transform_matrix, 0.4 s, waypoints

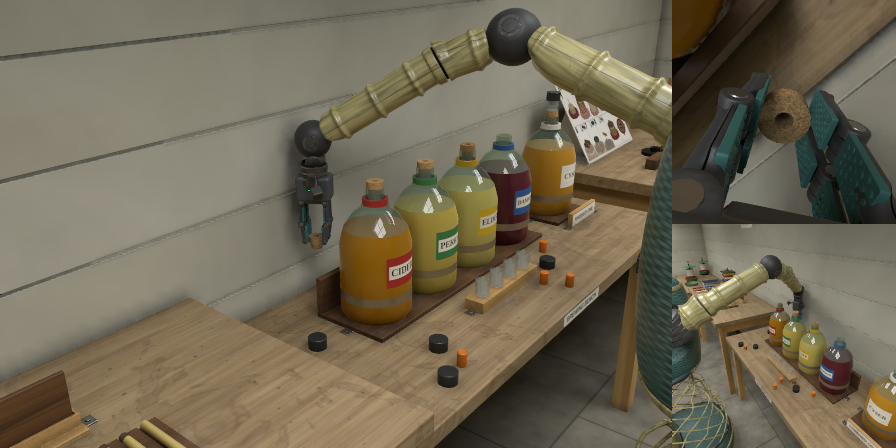R 930 -57 167, 0 1 -100, 91 41 0, 33. Base. Camera 6 1119 770, 55 -75 -36, -81 -58 -3
matrix: -0.409 0.912 0.002 0.930 0.912 0.409 0.007 -0.057 0.006 0.005 -1.000 0.167; gripper: 0.033
base: 0.000 0.000 0.000

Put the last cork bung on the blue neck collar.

matrix: -0.607 0.795 0.005 0.882 0.795 0.607 0.002 -0.174 -0.001 0.005 -1.000 0.270; gripper: 0.023
